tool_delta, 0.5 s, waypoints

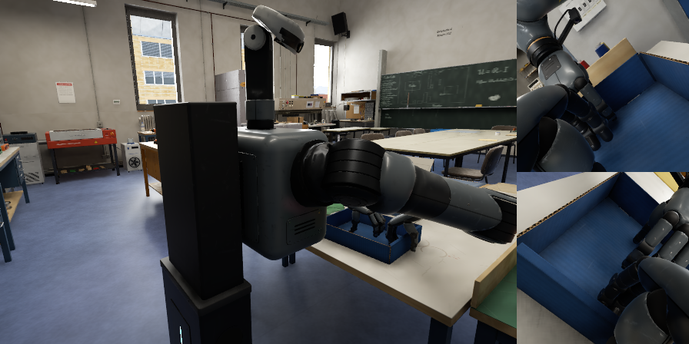R 482 469 881, 9 99 -12, -65 14 75, 39, tips 12 13 123, 25 68 125, 6 68 124, -14 68 121. L 411 461 972, 25 92 -29, -59 38 71, 88, tips 17 36 107, 25 -68 125, 6 -68 124, -14 -68 121. Base. Camera 1292, -1 22 98, 100 2 0

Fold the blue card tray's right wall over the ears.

R500496473499500500499t500500500i500500500m500501500r500500500 L500485468502500498498t500498502i500500500m500500501r500500500 B500500500
